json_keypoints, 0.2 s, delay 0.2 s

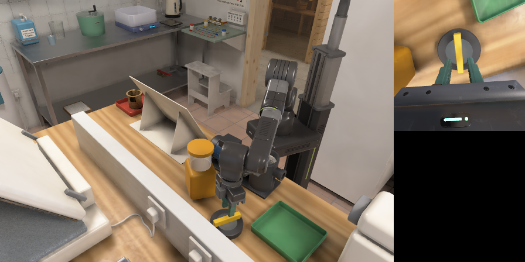R 579 458 90, 0 0 -100, -3 100 0, 31. Base. Camera 918 1028 854, -30 -76 -57, -93 37 0
{"arm": {"points": [579.2, 458.3, 209.9, 579.5, 432.7, 89.9, 578.2, 483.4, 89.8]}, "base": [0.0, 0.0, 0.000]}

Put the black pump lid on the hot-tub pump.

{"arm": {"points": [577.8, 458.4, 204.4, 578.4, 432.9, 84.4, 576.9, 483.6, 84.4]}, "base": [-0.2, 0.1, 0.000]}
